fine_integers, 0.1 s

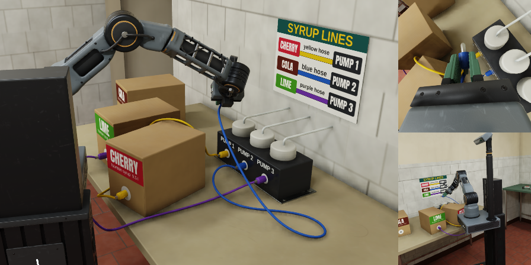R 218 -549 289, 80 -1 -60, -7 -99 -8, 20. Base. Camera -1118 -208 751, 90 -18 -39, -19 -98 0
21816,-54928,28898,-27710,1523,-13871,1992,0,0,0

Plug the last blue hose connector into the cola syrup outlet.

28736,-54290,28921,-27306,3509,-14159,0,0,0,0
